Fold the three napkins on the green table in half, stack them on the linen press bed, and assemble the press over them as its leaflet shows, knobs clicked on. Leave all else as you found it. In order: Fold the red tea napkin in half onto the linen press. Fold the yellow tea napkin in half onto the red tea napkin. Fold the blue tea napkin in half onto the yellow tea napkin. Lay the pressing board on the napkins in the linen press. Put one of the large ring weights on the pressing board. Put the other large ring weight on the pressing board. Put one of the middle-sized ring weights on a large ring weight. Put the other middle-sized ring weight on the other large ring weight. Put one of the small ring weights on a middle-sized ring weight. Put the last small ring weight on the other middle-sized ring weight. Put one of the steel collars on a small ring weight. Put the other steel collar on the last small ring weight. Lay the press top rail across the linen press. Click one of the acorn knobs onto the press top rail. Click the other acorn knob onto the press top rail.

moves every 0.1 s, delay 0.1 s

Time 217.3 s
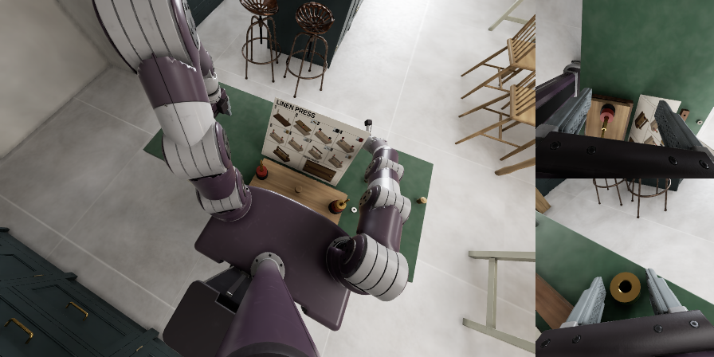C569 R612709398480565574597500526060e595634306 L458641361500600500545500590092e467534312

hold
R500498499500500500460
R500498499500500500460
R500499498500500500460
R500499498500500500490
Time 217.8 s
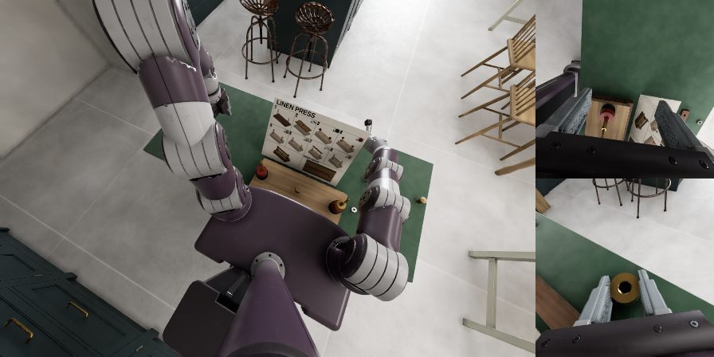C569 R613709399480565574597500526039e595634306 L458641361500600500545500590092e467534312

R500499498500500500490
R499499498500500500490
hold
hold
hold
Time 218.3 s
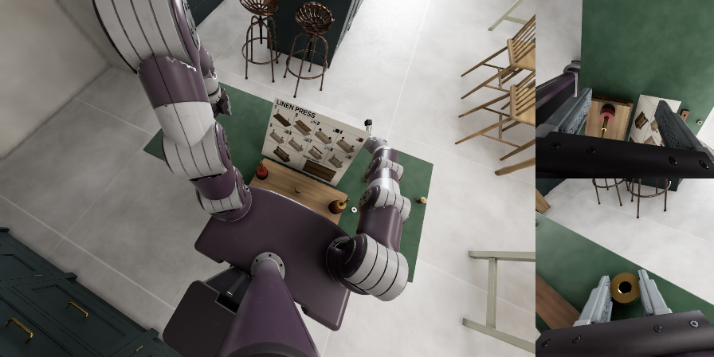C569 R612709399480564574597500526039e595633306 L458641361500600500545500590092e467534312

hold
R501489497
R503477494
R508462490
R510457483
